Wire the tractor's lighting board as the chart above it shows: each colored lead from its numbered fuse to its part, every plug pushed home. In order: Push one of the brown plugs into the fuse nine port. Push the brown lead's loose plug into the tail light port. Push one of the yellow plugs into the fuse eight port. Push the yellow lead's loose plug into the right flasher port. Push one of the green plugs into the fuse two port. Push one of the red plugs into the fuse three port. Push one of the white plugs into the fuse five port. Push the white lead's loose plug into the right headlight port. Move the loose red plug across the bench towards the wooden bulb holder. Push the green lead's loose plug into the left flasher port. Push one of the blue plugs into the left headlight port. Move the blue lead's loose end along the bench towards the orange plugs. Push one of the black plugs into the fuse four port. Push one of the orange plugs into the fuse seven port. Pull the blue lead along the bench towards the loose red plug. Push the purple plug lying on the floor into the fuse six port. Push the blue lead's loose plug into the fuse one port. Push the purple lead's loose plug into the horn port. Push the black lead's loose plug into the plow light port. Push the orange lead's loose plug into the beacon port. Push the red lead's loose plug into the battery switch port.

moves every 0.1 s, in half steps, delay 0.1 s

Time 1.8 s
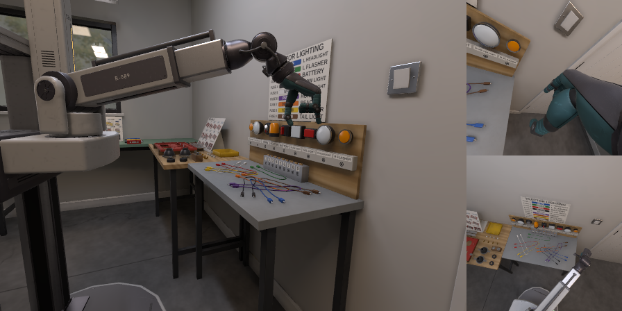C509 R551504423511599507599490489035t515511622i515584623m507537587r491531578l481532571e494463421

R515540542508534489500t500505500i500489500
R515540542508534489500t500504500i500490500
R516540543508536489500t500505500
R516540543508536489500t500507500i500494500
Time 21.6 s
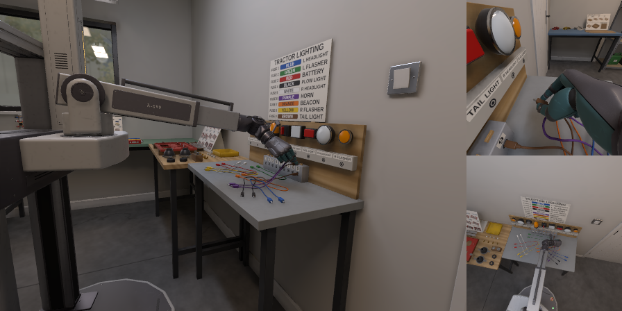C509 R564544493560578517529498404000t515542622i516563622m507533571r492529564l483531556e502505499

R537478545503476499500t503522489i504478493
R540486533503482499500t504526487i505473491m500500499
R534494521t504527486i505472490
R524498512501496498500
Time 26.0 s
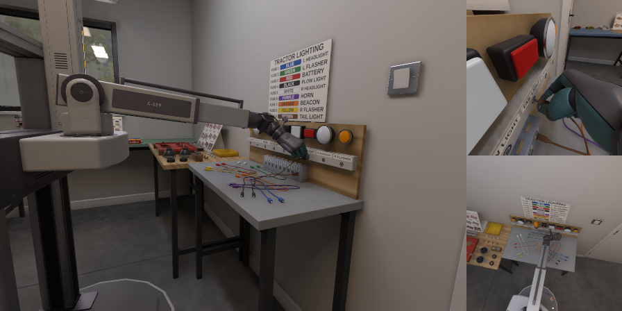C509 R577542502558578526541500409000t515543622i515564622m507533571r492529565l483531557e513503503

Rt505527485i506470489r500500498
R503502499t504525486i505472490m500500499
R498502499t504524487i505473491m500500499l501500500
R495500497
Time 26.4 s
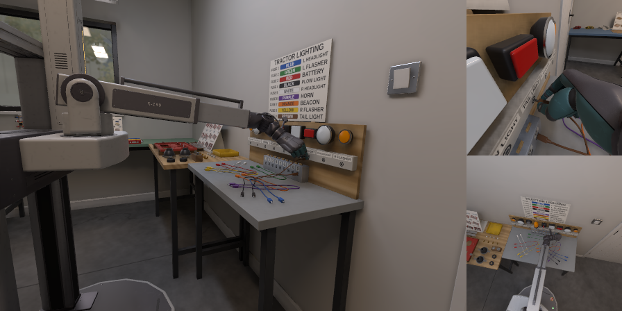C509 R577543502558578526541500409000t516543622i515564622m507533570r492529564l483531557e512503502

R493500495t503519491i504478494
Rt501512495i502486497
Rt501510496i502489498
R504498501i500491498
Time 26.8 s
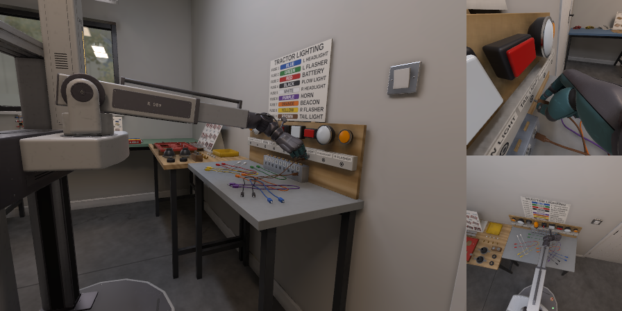C509 R576543502558578526542500409000t516541622i516563622m507533570r492529564l483531556e511503502

R507498500t501511496i501492498
R509500501
R509500501t501510496
R506500502t502511496l501500501
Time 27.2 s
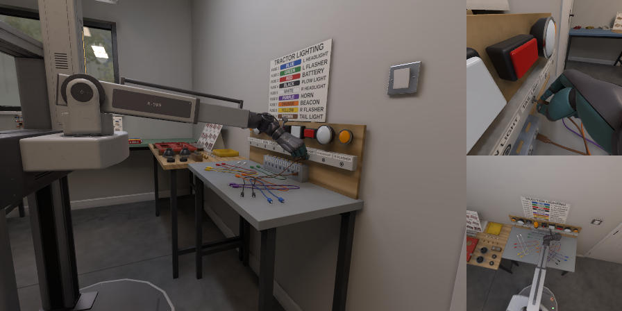C509 R577542502557578526542500409000t515541622i516563622m507533570r492529564l483531556e512503502

R506500502t502513495i501491498
Rt503514494i502489497
Rt504516493i502486496
Rt505518492i503481495
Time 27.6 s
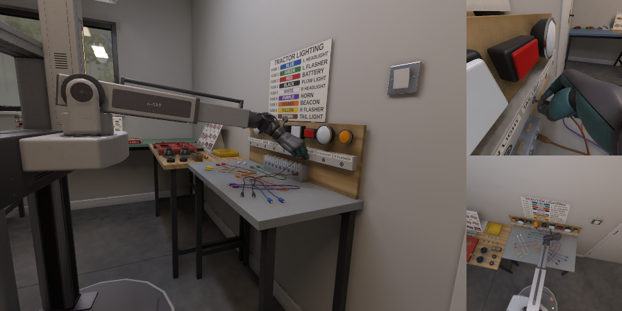C509 R578542503557578526541500409000t514542622i515564622m507533570r492529564l483531557e513503503

R501502498t506527485i505470489m500500501r499500499
R490502493t507533480i507464485
R479502485501506503500t506532481i506466486m500499500
R467504474500516507500t505527485i504472489m500499499
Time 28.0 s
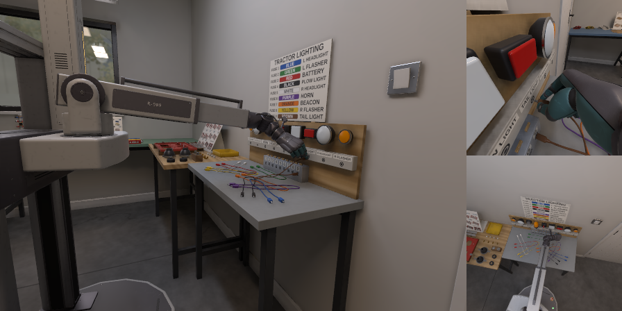C509 R575542501557578525540500408000t515542622i516563622m507533571r492529564l483531557e511503502

R462508467499524509500t504519491i503481494m500499498r500500498l500500499
R466514462499530512500t503515494i502486497
R470520459498534513500t503519492i502482495l501500500
R474522460499536516500t504524487i504474491
